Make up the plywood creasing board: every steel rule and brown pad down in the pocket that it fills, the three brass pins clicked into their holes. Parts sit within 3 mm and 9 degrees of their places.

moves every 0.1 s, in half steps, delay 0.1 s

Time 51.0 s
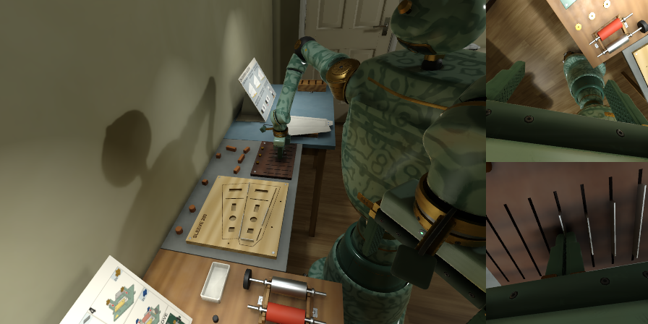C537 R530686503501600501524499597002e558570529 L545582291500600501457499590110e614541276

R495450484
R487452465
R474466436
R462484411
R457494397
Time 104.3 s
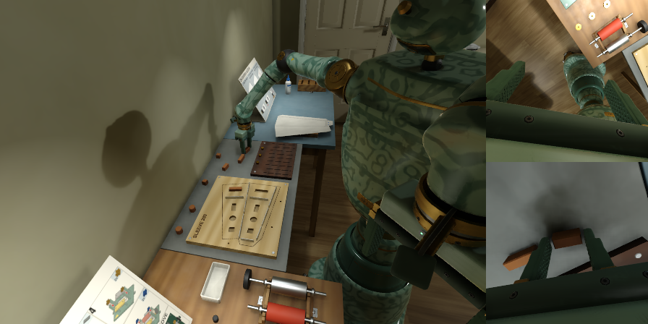C537 R489687525500600500556499583037e539579522 L545582291500600501457499590110e614541276

R500498500500500500490
R500496500500500500490
R502482500500500500490
R502464498
R501450490500498500500
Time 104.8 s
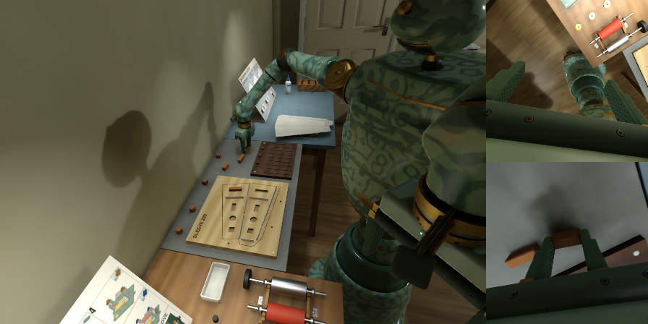C537 R489685525500600501556499583037e539578522 L545582291500600501457499590110e614541276

R498444476500496500500
R493460444500490498500
R489482415500486498500
R487494399500484500500
R487496397500484500500
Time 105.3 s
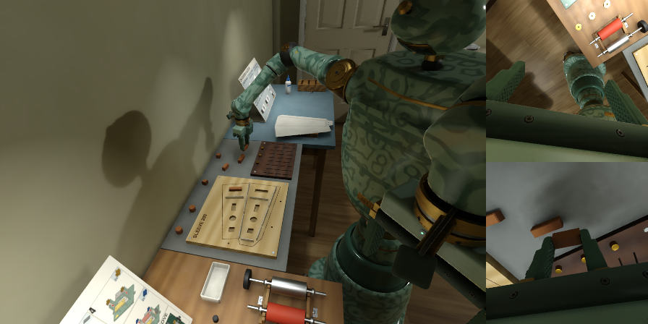C537 R488675511501600501549499587037e542573524 L545582291500600501457499590110e614541276

R487498397500484500500
R487498397500484500500
R487498397498484500500
R487500397498482500500
R489500397500482500500e459538469
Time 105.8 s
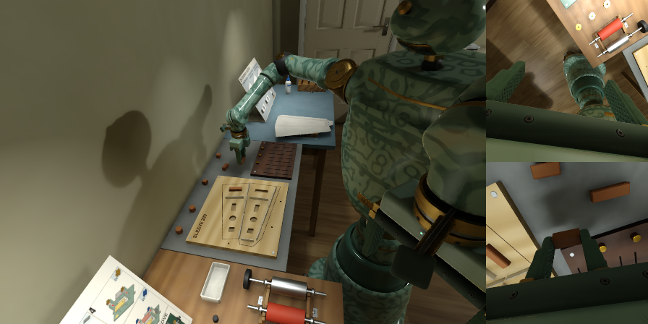C537 R484675484501600501535499594037e535581520 L545582291500600501457499590110e614541276

R489500399500484500500
R485498399500484500500
R487502399500484500500
R487500397500484500500
R487500397498484500500
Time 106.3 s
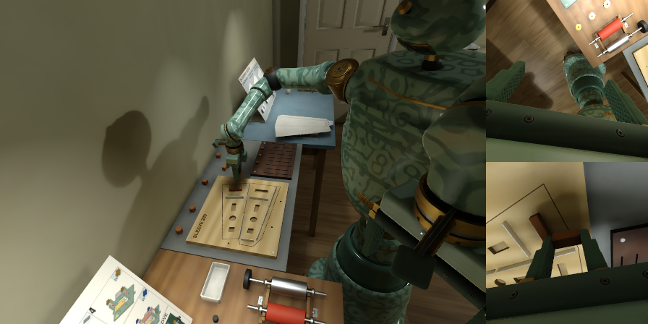C537 R480675457501600501521499598037e523592510 L545582291500600501457499590110e614541276

R489502399498484502500
R490504401500484502500
R490506410500484500500
R490506425500488500500
R494512450500492500500
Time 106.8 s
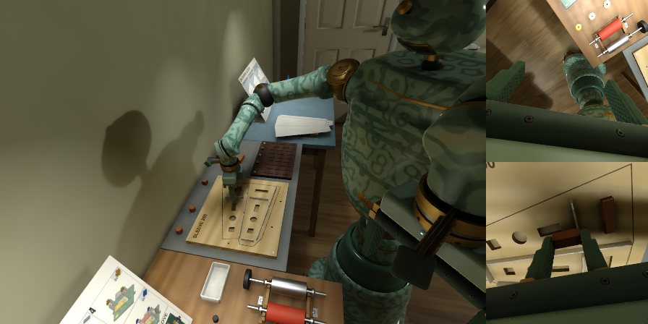C537 R477676431501600501506499600037e512601493 L545582291500600501457499590110e614541276

R498514472
R501510490498498502500
hold
R500498500
hold
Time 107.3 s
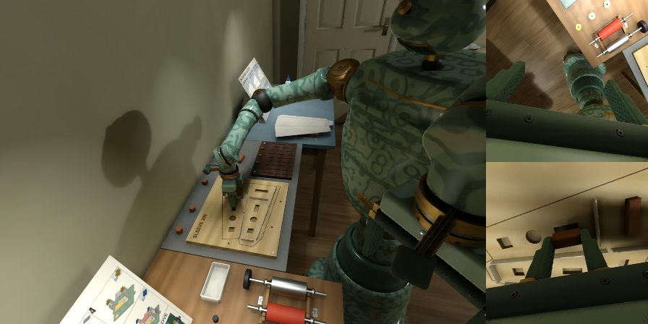C537 R476679426500600500503500600037e510604487 L545582291500600501457499590110e614541276

hold
hold
R500510500
R500520500
R502520500
R500514500
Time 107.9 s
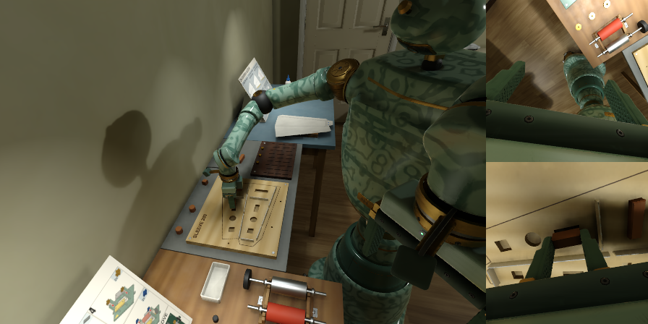C537 R476682425500600500503500600037e510605486 L545582291500600501457499590110e614541276

R500512500500500500500
R500512500
R502514500
R500516500
R500510500
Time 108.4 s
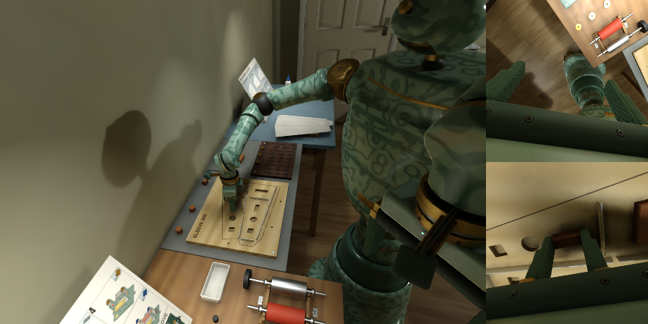C537 R476685425500600501503499600037e510607485 L545582291500600501457499590110e614541276

hold
hold
hold
R500502500500500500510
R500502500500500500509
hold
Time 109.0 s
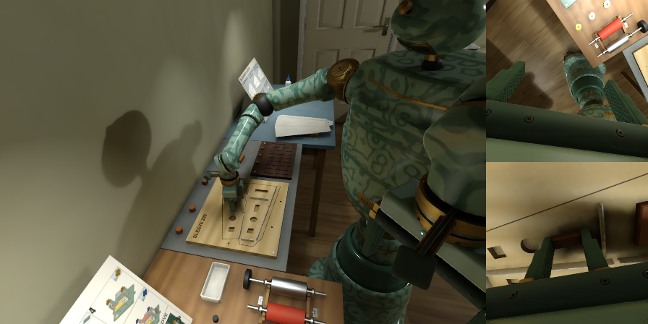C537 R476686425500600500503500600047e511607484 L545582291500600501457499590110e614541276

hold
R502496502
R502480502
R500466504500500500488
R492466527500502502500
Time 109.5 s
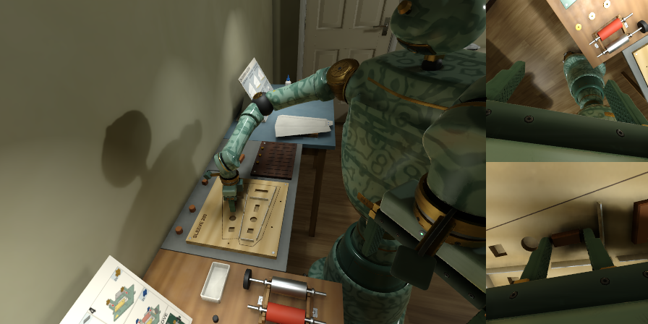C537 R476683425500600500503500600035e510607485 L545582291500600501457499590110e614541276

R486474553500504504500
R481484578501506506500
R476492594503508506500
R474494601503508508500
R474496601501508508500
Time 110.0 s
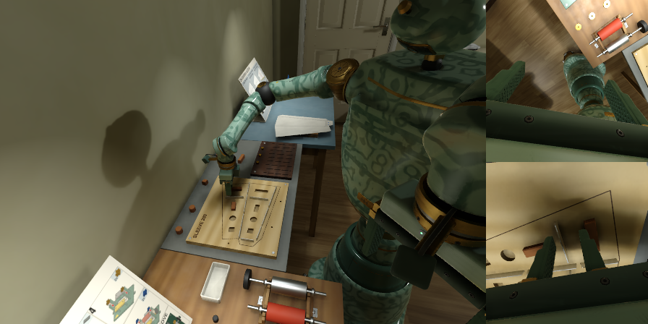C537 R471679443496600502508499600034e514601496 L545582291500600501457499590110e614541276

R476498600501508508500
R474498601503508508500
R474498599503508510500
R474498599501506510500
R474498601501506508500
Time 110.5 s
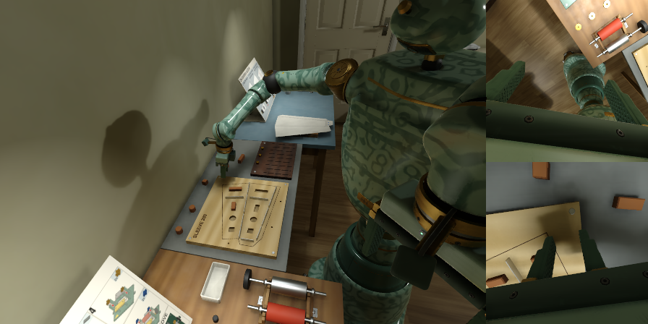C537 R465678467489599503515498599034e523594508 L545582291500600501457499590110e614541275

R474498601501508508500
R474500601503508508500
R474500599503508510500
R474502599501508510500
R476502598501508508500
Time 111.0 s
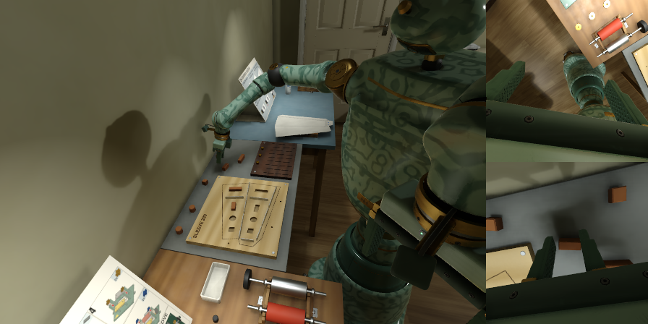C537 R458678496481598506522499598034e528590514 L545582291500600501457499590110e614541275

R477502588501506508500
R482504572503506508500
R488510549
R494514527
R497512512500502502500
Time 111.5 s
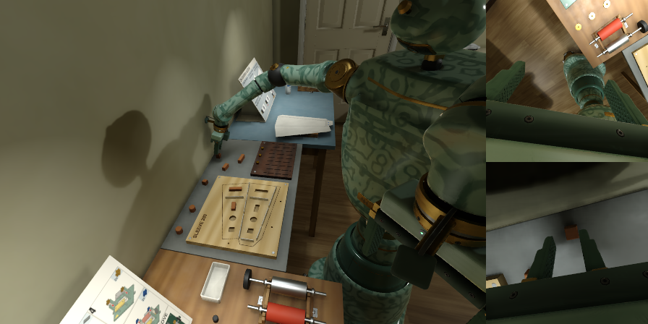C537 R453680515476597507527499596034e529590515 L545582291500600501457499590110e614541276

hold
hold
hold
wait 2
R500498498
hold
